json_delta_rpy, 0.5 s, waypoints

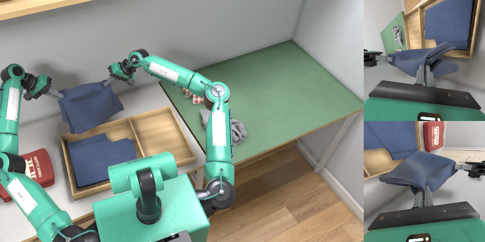R 758 -19 1112, 19 71 -68, -12 71 70, 3. L 757 194 1109, -10 -67 -74, 23 71 -67, 4. Base. Camera -376 92 2166, 59 -25 -76, -36 -93 3

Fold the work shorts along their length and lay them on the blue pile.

{"right": {"position": {"x": -4.5, "y": -0.4, "z": 4.0}, "rotation": {"roll": 0.0, "pitch": -0.3, "yaw": -0.1}, "grip": 0.01}, "left": {"position": {"x": -4.5, "y": -0.4, "z": 4.0}, "rotation": {"roll": 0.2, "pitch": -0.3, "yaw": 0.3}, "grip": 0.01}, "base": {"forward": -1.8, "left": 0.0, "turn_left": 0.0}}
